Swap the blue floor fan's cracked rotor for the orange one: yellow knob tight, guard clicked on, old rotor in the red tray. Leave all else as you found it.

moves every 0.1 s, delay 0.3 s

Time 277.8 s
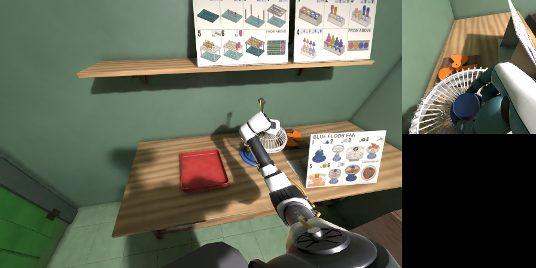C540 R589613402505570572600500493022t510522624i517571625m506545563r490541557l478542551e571615297

R499476499t504529491i504477494
R499477498t503527492i503479494
R499484498i502478494
Rt503529491i503476493
R500497499t503534488i505472491
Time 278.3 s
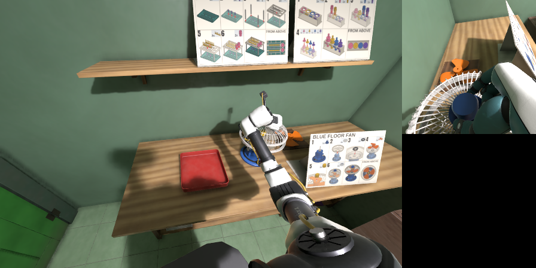C539 R589605402505570572600500493023t517521625i515572625m506545563r490543556l478542551e571613300

Rt503537487i505470490
R497496499500499500500t504538486i505468489
R488492500500494500500t505539485i504467488
R477487502501489500500
R467486505501485500500t507539485i502466487
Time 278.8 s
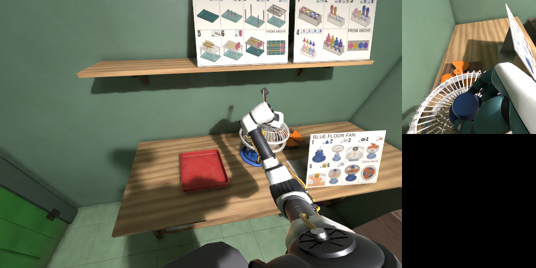C539 R590602402505570572600500493023t515521625i515572625m506545563r490543556l478542551e571611301

R459488507501482500500
R455492509500480500500
R455495509500480500500t509538486i501468488
R455496510501481500500t509537487i500469489
R454498510501481500500
